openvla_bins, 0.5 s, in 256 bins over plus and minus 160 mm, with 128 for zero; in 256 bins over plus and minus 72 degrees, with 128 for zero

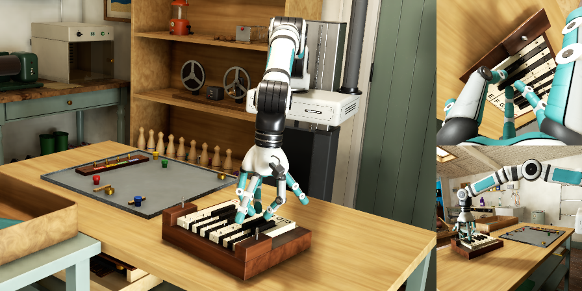R 94 144 1191, -9 97 22, -71 -22 67, 21, tips 0 -19 147, 113 -36 129, 10 15 147, -11 15 146, -113 -36 129. Base. Camera 1358, 5 -96 -26

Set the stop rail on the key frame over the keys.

81 92 184 128 127 127 96 128 115 128 128 128 128 136 139 128 120 139 128 128 128 128 128 128 128
